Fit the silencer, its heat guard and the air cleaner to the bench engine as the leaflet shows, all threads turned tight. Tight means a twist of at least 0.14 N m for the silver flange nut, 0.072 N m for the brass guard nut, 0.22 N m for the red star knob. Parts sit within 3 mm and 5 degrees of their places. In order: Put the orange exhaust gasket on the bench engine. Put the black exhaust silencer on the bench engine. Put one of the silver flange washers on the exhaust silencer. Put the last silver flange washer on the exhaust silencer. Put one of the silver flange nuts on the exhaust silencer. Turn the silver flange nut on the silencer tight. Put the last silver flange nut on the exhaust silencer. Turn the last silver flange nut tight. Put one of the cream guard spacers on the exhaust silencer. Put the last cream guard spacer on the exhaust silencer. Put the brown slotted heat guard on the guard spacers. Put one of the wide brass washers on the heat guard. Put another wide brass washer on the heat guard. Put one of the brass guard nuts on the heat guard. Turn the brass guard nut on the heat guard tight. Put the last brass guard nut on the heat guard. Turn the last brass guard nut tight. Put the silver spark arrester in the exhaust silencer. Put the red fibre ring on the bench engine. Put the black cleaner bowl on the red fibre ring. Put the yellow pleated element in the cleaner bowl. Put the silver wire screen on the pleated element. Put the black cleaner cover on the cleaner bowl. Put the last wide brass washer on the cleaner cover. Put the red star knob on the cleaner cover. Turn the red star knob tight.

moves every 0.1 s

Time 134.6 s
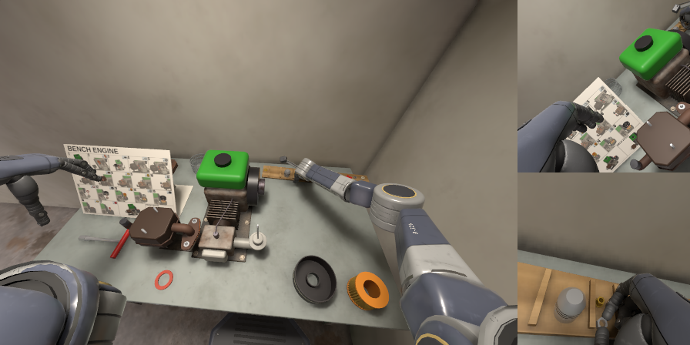C547 R551670393485598509550499587002t518534605i518558607m507544569r490540561l479540556e582590302 L400581303500600500475500403096t515512623i521394624m504394625r487393622l472396602e382589232 E505547

R500499499
R500493499m500500498l500501498
R500485499500499500500t500501499r500501499
R499475498500497500500t500501499i500498499r500501500
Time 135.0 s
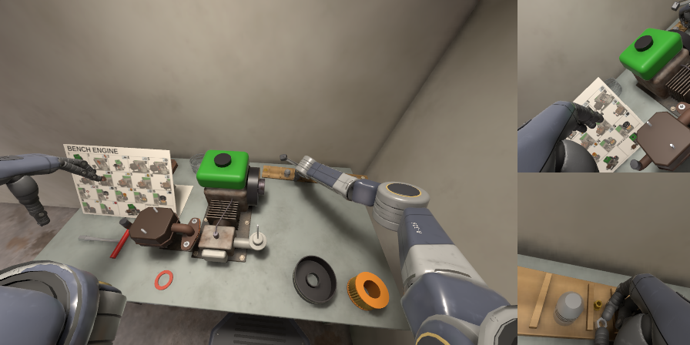C547 R551666393485598509549500587002t518534606i518558608m507544567r490541559l478540554e583588301 L400581303500600500475500403096t515512623i521394624m504394625r487393622l472396602e382589232 E505547

R498467496500495500500l501500500e515482500
R493460493500493500500m500500501e517477499
R487456490500491500500r500500501e517476498
R481456486500489500500e515476498
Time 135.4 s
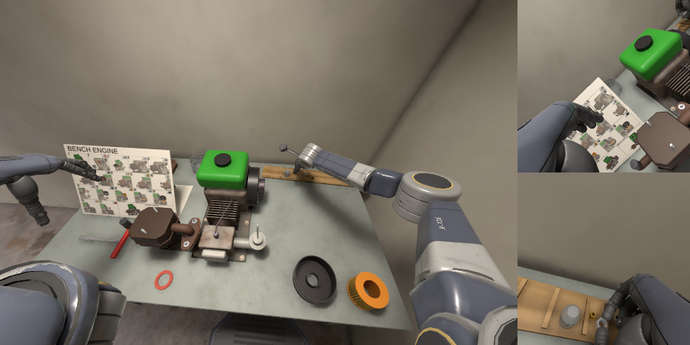C547 R546648390484598507538499592002t518534606i518558608m507544568r490542560l479540554e591579301 L400580303500600500475500403096t515512623i521394624m504394625r487393622l472396602e382589232 E505547

R476458482500487500500
R472460479499487501500
R469464478499486501500
R466468476500485500500t500502499i500497499e503483500
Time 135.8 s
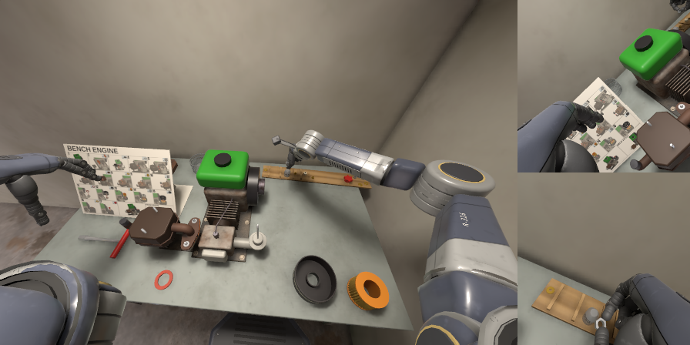C547 R533631381482598503518500598002t518534606i518558608m507544568r490542560l479540554e595570300 L400580303500600500475500403096t515512623i521394624m504394625r487393622l472396602e382589232 E505547

R464471474500485500500m500500499r500500499e499483502
R462474473500485500500e496487503
R461476473500484500500e493488505
R461479472499484500500e493490505
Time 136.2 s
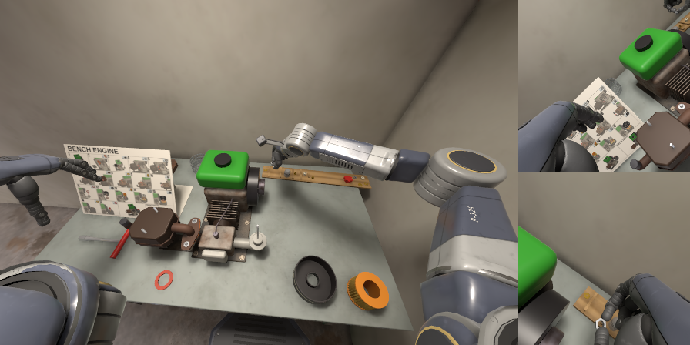C547 R518622371483599500497499600002t518534606i518558608m507544567r490541560l479540554e594564301 L400581303500600500475500403096t515512623i521394624m504394625r487393622l472396602e382589232 E505547

R460481472499484501500m500500501e490493505
R459483471500484501500r500500501e487495507
R459486470500484500500l500500501e485495508 Le500500500
R459489470500484500500e483496508
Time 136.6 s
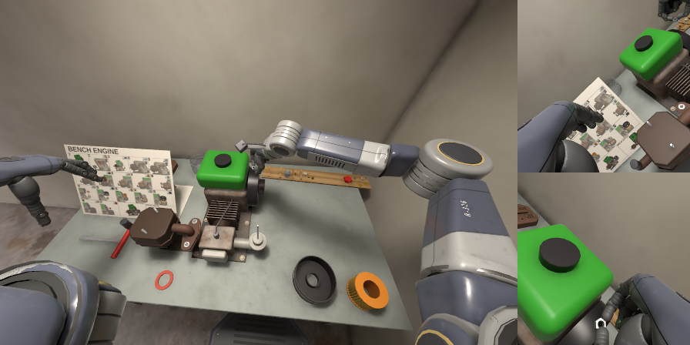C547 R499615358483598495473500596002t518534606i518558608m507543568r490541560l479540554e589561304 L400581303500600500475500403096t515512623i521394624m504394625r487393622l472396602e382590232 E505547

R458491470500483500500e479498509
R457493470500484500500e477499509
R457496470499484501500e474501509
R458499470500485501500e474502508
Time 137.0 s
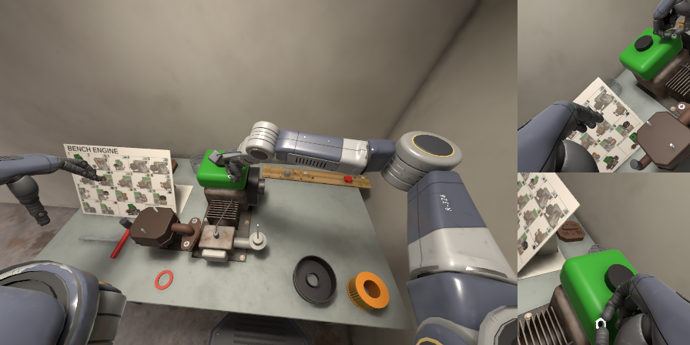C547 R477612343485598490447500585002t518534606i518558608m507543568r490541561l479540555e578560308 L400581303500600500475500403096t515512623i521394624m504394625r487393622l472396602e382589232 E505547

R458501470500485500500e469505508
R458507469500486500500e467508507
R458512470500487501500e467508505
R461518472500487501500e468511503
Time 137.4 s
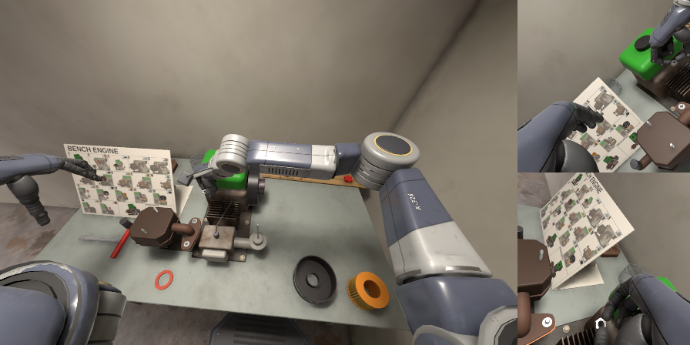C547 R458616330488598488430500571002t518534606i518558608m507543568r490541561l479540555e564562311 L400581303500600500475500403096t515512623i521394624m504394625r487393622l472396602e383589232 E505547

R464524474500487500500
R472533479500489500500
R479537484500491501500
R488533491500493501500e488518498
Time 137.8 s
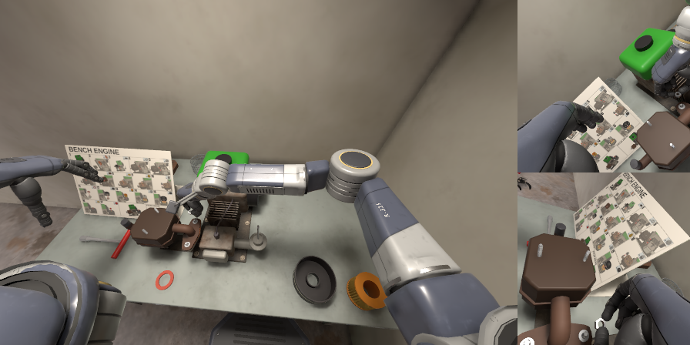C547 R447631321490598485419501559002t518534606i518558608m507543568r490541561l479540555e553572311 L400582303500600500475500403096t515512623i521394624m504394625r487393622l472396602e383590232 E505547

R496526495501495500500
R500513498
hold
R501500499
hold
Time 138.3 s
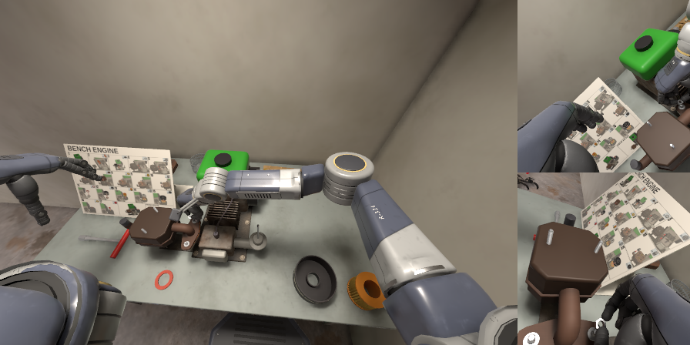C547 R446636321491599486418500557002t518534606i518558608m507543568r490541561l479540555e551574310 L400580303500600500475500403096t515512623i521394624m504394625r487393622l472396602e382589232 E505547

R501500500
R502505502499500501500
R503510503
R502511502
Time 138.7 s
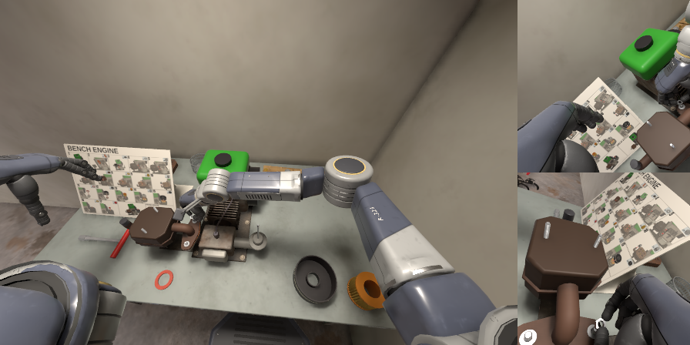C547 R446638322490598485418500557002t518534606i518558608m507543568r490541561l479540555e552576310 L400580303500600500475500403096t515512623i521394624m504394625r487393622l472396602e383589232 E505547

R501509500500500500500
R501505498
R501501499
hold
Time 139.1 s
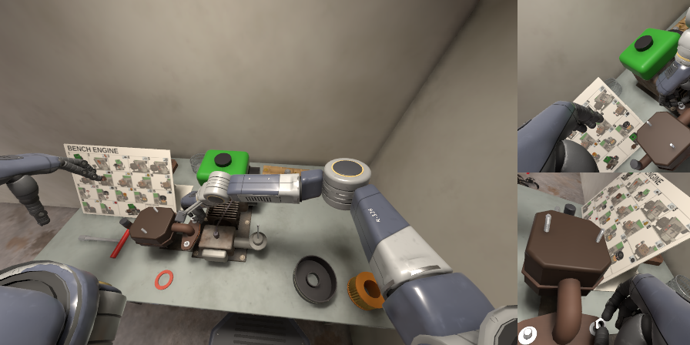C547 R446641322490598485417500556002t518534606i518558608m507543568r490541561l479540555e551578310 L400580303500600500475500403096t515512623i521394624m504394625r487393622l472396602e383589232 E505547

hold
R501500498
R501501498
R501502499
R501503499t500501500
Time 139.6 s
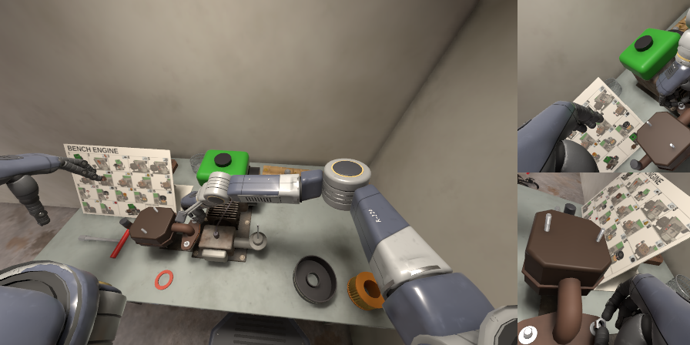C547 R446641322490598485418500557002t518534606i518558608m507543568r490541561l479540555e551578310 L400580303500600500475500403096t515512623i521394624m504394625r487393622l472396602e382589232 E505547

R500505499
R500506499
R500506498
hold
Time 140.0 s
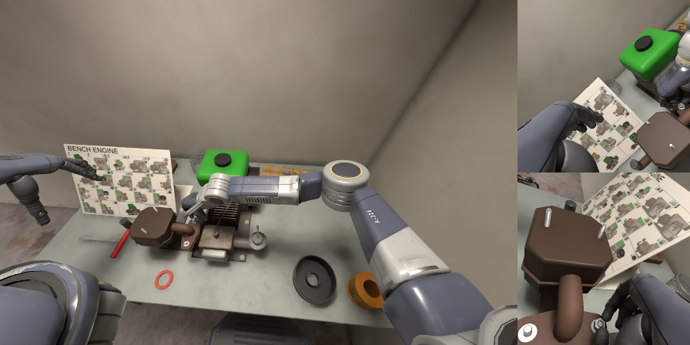C547 R446643322490598485418500557002t518534606i519557607m507543568r490541561l479540555e551579310 L400581303500600500475500403096t515512623i521394624m504394625r487393622l472396602e382589232 E505547

hold
Rt501502499
R500501498500502500500t501503499i501497499r500500499l500500499
R500501498500509500500m500501499e498497500
